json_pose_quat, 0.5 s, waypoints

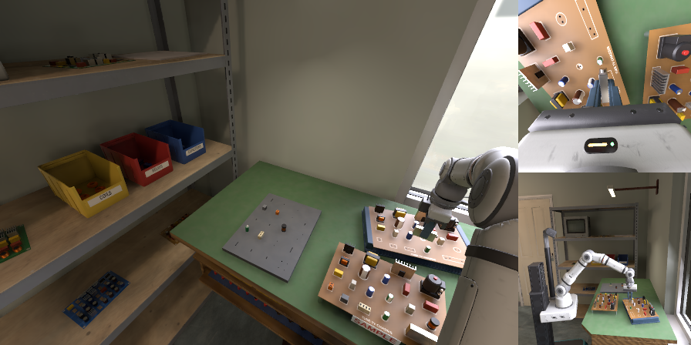R 640 -179 118, 0 1 -100, -95 31 0, 13. Base. Camera 9 177 659, 81 25 -54, 30 -96 0
{"arm": {"position": [0.640, -0.179, 0.118], "rotation": [0.003, -0.587, 0.809, 0.002], "gripper": 0.013}, "base": [0.000, 0.000, 0.000]}

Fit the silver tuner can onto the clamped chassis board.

{"arm": {"position": [0.630, -0.283, 0.088], "rotation": [0.003, -0.696, 0.718, 0.000], "gripper": 0.000}}
